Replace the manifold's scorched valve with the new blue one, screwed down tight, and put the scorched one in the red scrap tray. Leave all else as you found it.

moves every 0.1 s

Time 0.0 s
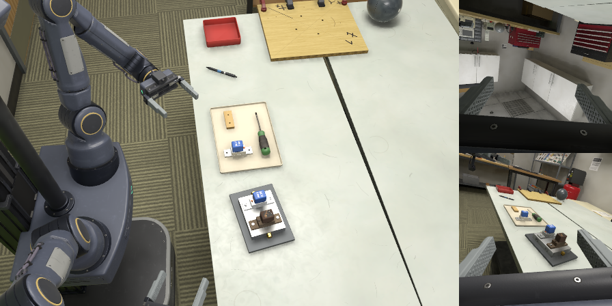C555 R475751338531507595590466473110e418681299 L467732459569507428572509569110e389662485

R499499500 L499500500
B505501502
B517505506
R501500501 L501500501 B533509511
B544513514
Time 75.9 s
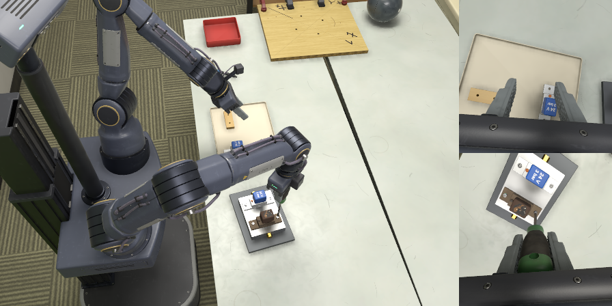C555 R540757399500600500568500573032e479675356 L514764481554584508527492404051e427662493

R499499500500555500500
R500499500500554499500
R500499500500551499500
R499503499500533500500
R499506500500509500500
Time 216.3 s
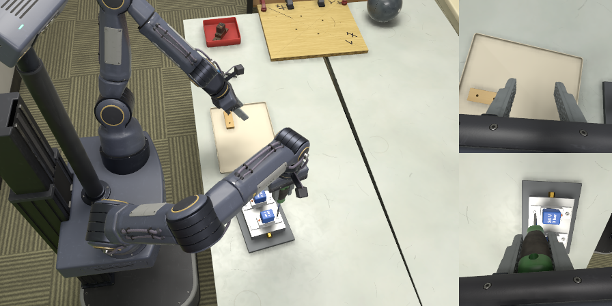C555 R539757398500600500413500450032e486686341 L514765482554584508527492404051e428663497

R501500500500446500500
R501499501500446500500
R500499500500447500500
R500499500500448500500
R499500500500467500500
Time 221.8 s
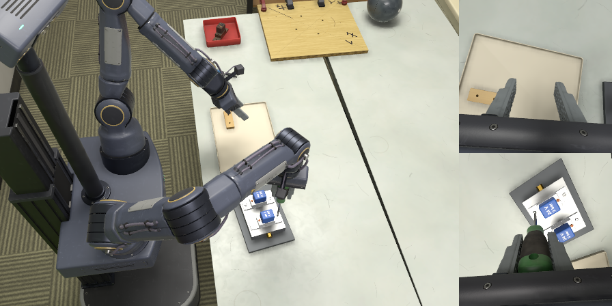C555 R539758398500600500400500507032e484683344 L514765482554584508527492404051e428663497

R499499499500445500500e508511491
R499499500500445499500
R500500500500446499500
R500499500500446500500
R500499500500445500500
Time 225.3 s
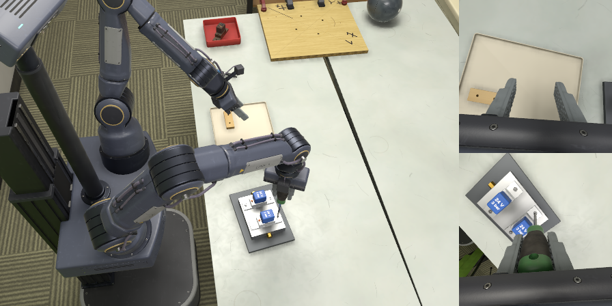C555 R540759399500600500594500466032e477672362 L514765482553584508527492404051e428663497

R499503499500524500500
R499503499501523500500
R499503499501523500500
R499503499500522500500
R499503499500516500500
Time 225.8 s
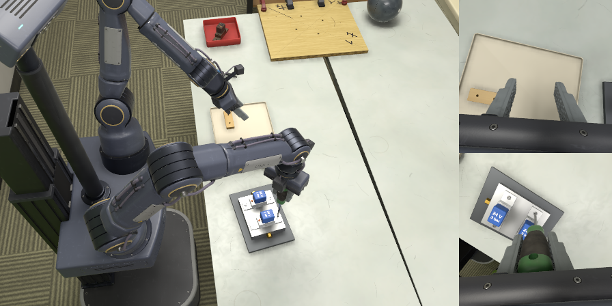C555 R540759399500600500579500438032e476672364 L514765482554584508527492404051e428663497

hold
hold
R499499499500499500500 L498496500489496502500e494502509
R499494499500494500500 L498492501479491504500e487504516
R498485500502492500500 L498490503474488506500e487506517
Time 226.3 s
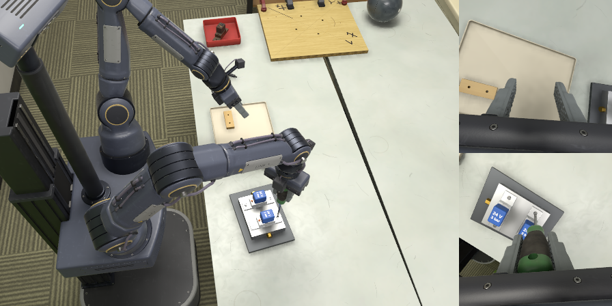C555 R540758399500600500581500441032e476672363 L514763482550587496535476410051e425664500

R498477501504493500500 L497490501474488508500e492506515
R498473503507492500500 L496489499473488510500e496505513
R494468513514486500500 L496489497470487512500e502506513
R488467526520481500500 L497488496466486515500e506509515
R481482539522480498500 L497488495465486517500
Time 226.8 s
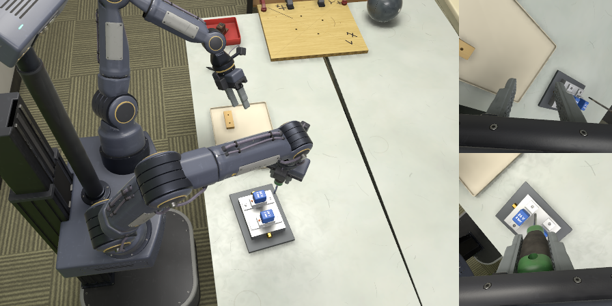C555 R537743406498597523592511464032e471669356 L512758482536584460562446443051e423667507

R476500549521481497500 L497490494465486518500
R472510555521482496500 L497491493466486520500
R473512554520483495500 L498492491467487522500
R473512553520484494500 L498493489468488523500
R473511552520484493500 L498494487468489524500
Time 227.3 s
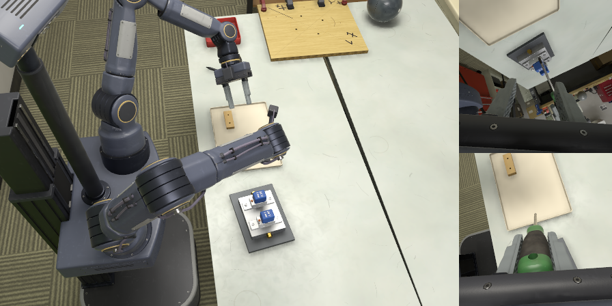C555 R523748434493583555600509499032e472671353 L511753477522559422590458494051e432676517

R474510549519486492500e518513495 L499496486469491525500
R476510545518488492500 L499497485470492526500
R482507534514491494500 L499499486476496524500
R488504521509494496500 L499499488483499518500
R494502510 L499500493491500510500
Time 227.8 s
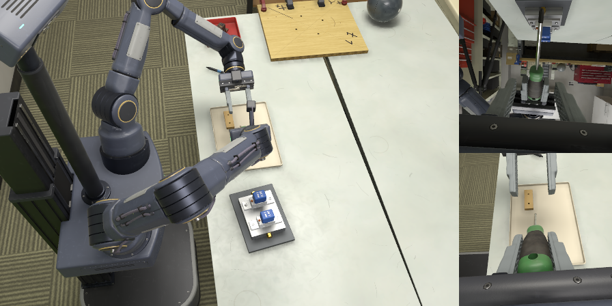C555 R514752453491569572598496517032e480677352 L511753471512527405599499513051e442687526

R497500503502499499500 L499499497
hold
L499499499500500500500
hold
L499500499500500500495
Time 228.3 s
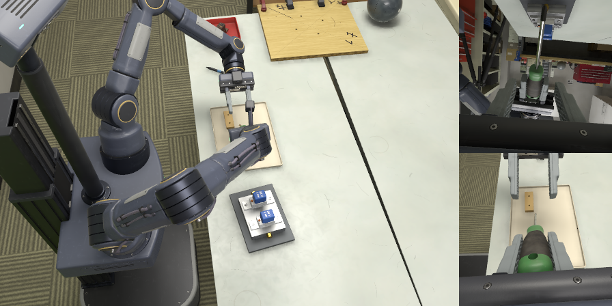C555 R514752453490568572598495517032e481677352 L511753471512526404599501513051e443688526

L500502492
L502505482500501501500
L504507474500502502500
L504507472500502502500e514508500
L502506476500501501500
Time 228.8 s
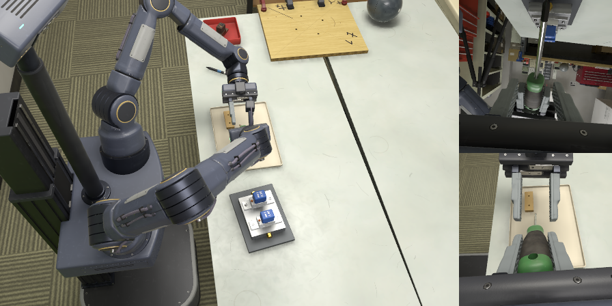C555 R514752453490568572598496517032e481677352 L513756461509526404599503511046e447690526

L501505480
L500503485
L500501493
hold
L499499500500500500460
L499499500500500500460
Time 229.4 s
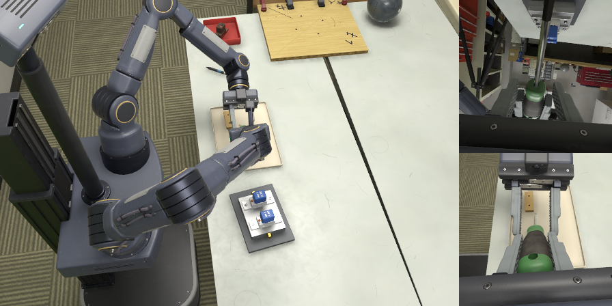C555 R514752453490568572598496517032e481677352 L513757456509526404599503510046e449691526

L499499500500500500460
hold
L499499499500500500468
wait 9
R499499500500500500526
hold
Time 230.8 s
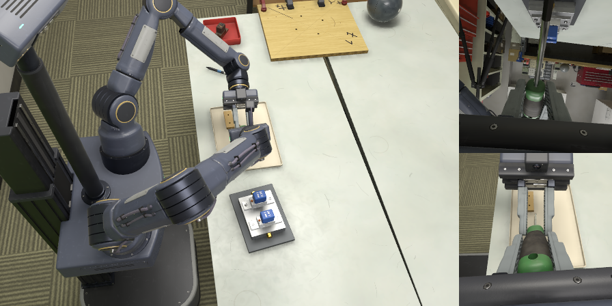C555 R514752453490568572598496517032e481677352 L514757456509526404599504511027e449691526

hold
R499500499
hold
hold
L499499499
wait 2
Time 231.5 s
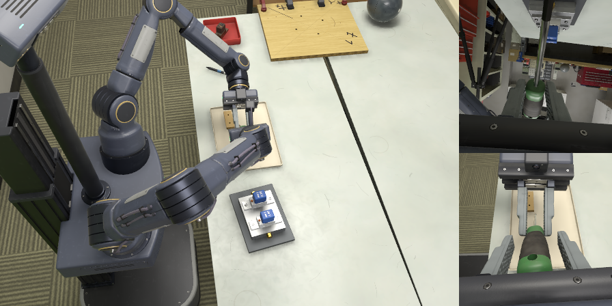C555 R514752453490568572598496517058e481677352 L513757456509526404599504510026e449691526

R501487486
R503475472500501499500 L500500502501500500500
R507469456498502497500 L503505517503500500500
R509474448494504495500 L508512535507500500500
R515489441488508491500 L521519546514499501500
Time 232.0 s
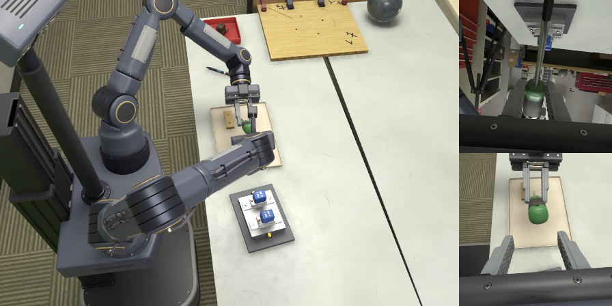C555 R518741434497573569599491513058e469671344 L516761466509533406599503511026e449692526

R518505439483512487500 L532524546521499502500
R520515436481514485500 L536533542526499502500
R520517436480514484500 L532542537529498502500
R520518437479514484500 L521553525529498502500
R520517436479515483500 L510561515527498502500
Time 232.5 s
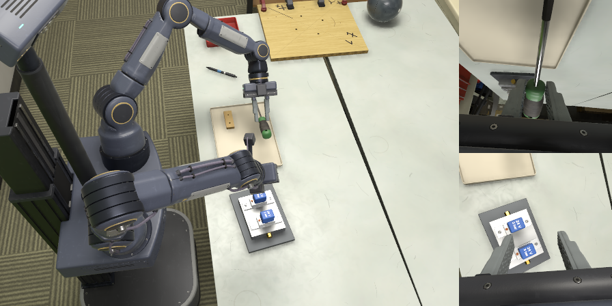C555 R528749401533587537594466496058e451664342 L531782484509572431599502514026e461694520

R519516439480515484500 L502556506519499501500
R517514443482513485500 L500545503512499500500
R513510455485510488500 L499532501507500500500
R508506470490507492500 L499518500e506510502
R504502485494504495500 L499508500
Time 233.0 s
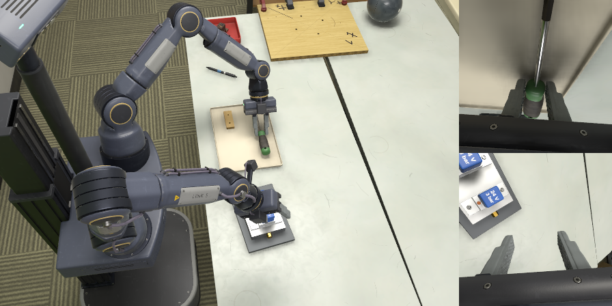C555 R535755378555583507584446491058e446662343 L531801485508582444599500515026e468699517

hold
R500500499
hold
L499500499500500500526
R499499500
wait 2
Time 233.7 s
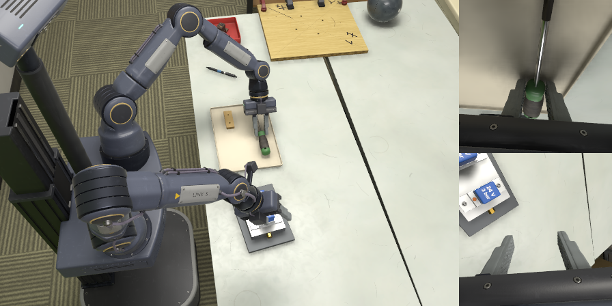C555 R536755378556583505583445491058e446662344 L531801485508582443599500515026e468700518

hold
hold
hold
hold
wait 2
L499487508
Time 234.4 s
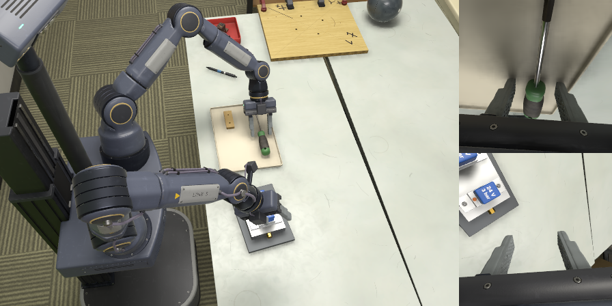C555 R536755378556583505583445491058e446662344 L531801485508582443599500515052e468700518

L497474516
L497462521
L496457519
L496454517
L497455515
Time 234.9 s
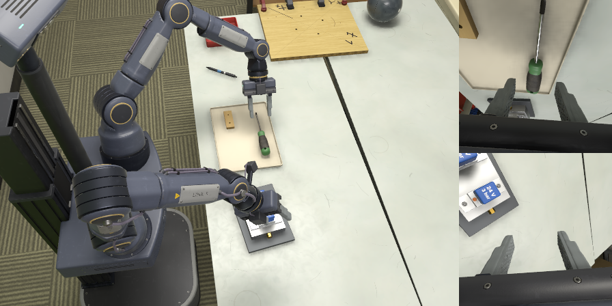C555 R536755378556583505583445491058e446662344 L530782494509582443599500515052e460691517

L498464511500500500500
L498473508
L498486504
hold
hold
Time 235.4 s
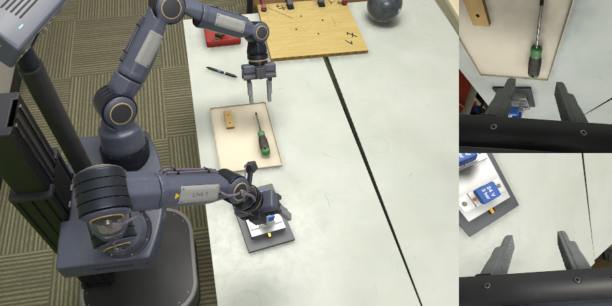C555 R536755378556583505583445491058e446662344 L529771498509582444599500515052e456686516

hold
hold
hold
hold
hold
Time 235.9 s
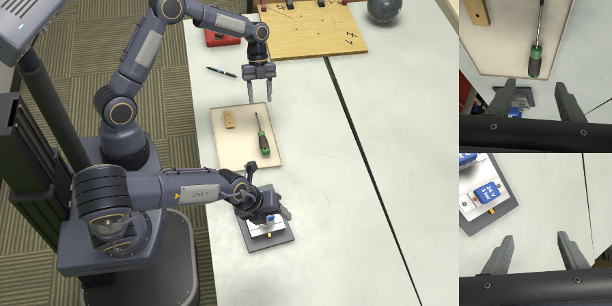C555 R536755378556583505583445491058e446662344 L529771498508582443599500515052e456686516

hold
hold
hold
hold
hold
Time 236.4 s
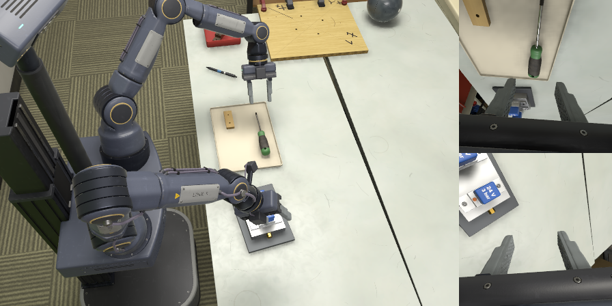C555 R536755378556583505583445491058e446662344 L529771498508582443599500515052e456687516

done
